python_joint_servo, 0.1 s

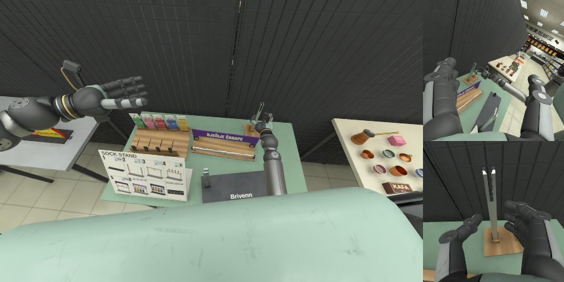R joints -4 -1 14 92 -4 -16 89, 646 -356 210, 94 -16 -30, -17 -99 2, 40, tips 0 -30 145, 23 28 146, 0 28 146, -23 28 147. L joints -27 132 -18 129 58 28 -156, 455 159 597, 29 -95 -7, -88 -30 38, 126, tips 0 76 145, 23 -74 147, 0 -74 147, -23 -74 147. Torso joints 906. Base. Head -6 59. Camera 120 -6 867, 51 -5 -86, -10 -99 0
right.servo_j([-0.066, -0.024, 0.252, 1.614, -0.078, -0.282, 1.547])
right.gripper.move(0.040)
right.move_thumb(0.000, -0.030, 0.145)
right.move_index(0.023, 0.028, 0.146)
right.move_middle(0.000, 0.028, 0.146)
right.move_ring(-0.023, 0.028, 0.147)
left.servo_j([-0.470, 2.312, -0.317, 2.256, 1.019, 0.490, -2.722])
left.gripper.move(0.126)
left.move_thumb(0.000, 0.076, 0.145)
left.move_index(0.023, -0.074, 0.147)
left.move_middle(0.000, -0.074, 0.147)
left.move_ring(-0.023, -0.074, 0.147)
torso.move(0.906)
base.move(0.000, 0.000, 0.000)
head.move(-0.104, 1.030)

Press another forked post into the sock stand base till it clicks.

right.servo_j([0.005, -0.012, 0.250, 1.518, -0.072, -0.259, 1.537])
right.move_ring(-0.023, 0.027, 0.147)
left.servo_j([-0.468, 2.312, -0.319, 2.258, 1.019, 0.490, -2.724])
